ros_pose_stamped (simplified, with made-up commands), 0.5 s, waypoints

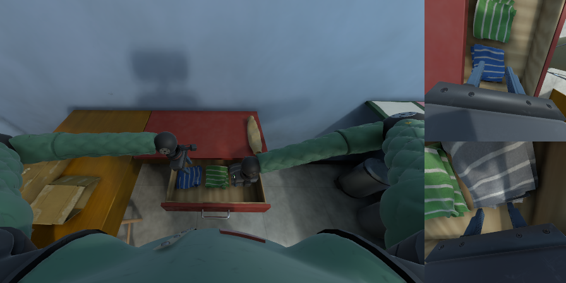R 433 -161 670, 0 5 -100, 10 -99 -5, 52. L 469 118 800, -1 -30 -95, -100 7 -2, 46. Base. Head 0 52. Camera 136 1 1435, 62 0 -79, 0 -100 0
right_pose: {position: {x: 0.4331, y: -0.1609, z: 0.6696}, orientation: {x: -0.999, y: -0.048, z: 0.001, w: 0.025}}
right_gripper: {position: 0.0518}
left_pose: {position: {x: 0.4692, y: 0.1182, z: 0.7998}, orientation: {x: 0.674, y: -0.723, z: 0.110, w: 0.106}}
left_gripper: {position: 0.0457}
base: {forward: 0.0000, left: 0.0000, turn_left: 0.000}
head: {pan: -0.001, tilt: 0.900}

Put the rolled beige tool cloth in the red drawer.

right_pose: {position: {x: 0.4406, y: -0.1724, z: 0.7540}, orientation: {x: -1.000, y: -0.027, z: 0.001, w: 0.010}}
right_gripper: {position: 0.0558}
left_pose: {position: {x: 0.5412, y: 0.0671, z: 0.8531}, orientation: {x: 0.513, y: -0.855, z: 0.077, w: 0.030}}
left_gripper: {position: 0.0534}
base: {forward: 0.0000, left: 0.0000, turn_left: 0.001}
head: {pan: 0.001, tilt: 0.899}
